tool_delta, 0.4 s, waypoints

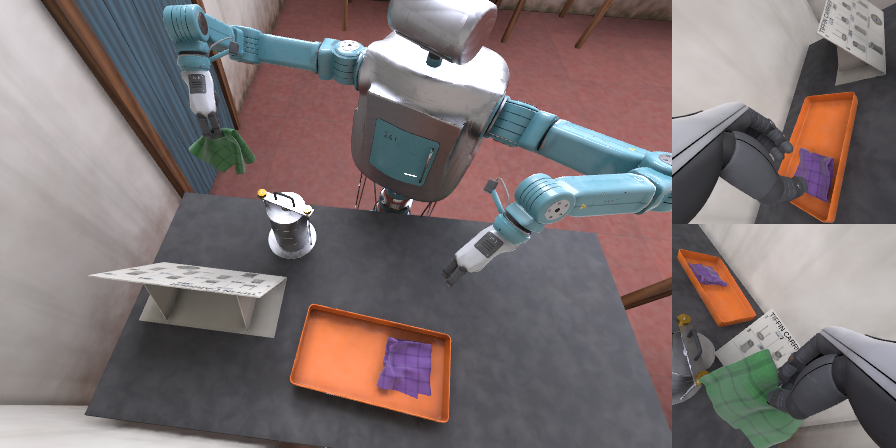R -285 533 580, -5 100 -1, 12 0 -99, 0, tips 15 36 124, 21 51 125, 5 51 125. L 275 623 259, 0 100 0, 78 0 62, 33, tips 15 -23 124, 21 -71 125, 4 -71 125. Base. Camera 965, 1 86 51, 100 -2 0

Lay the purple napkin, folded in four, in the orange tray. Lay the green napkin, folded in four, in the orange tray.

R500500500500500500501t502510497i499492497m500496498 L500499501500500500501t500499500i500500500m500500500 B502464622
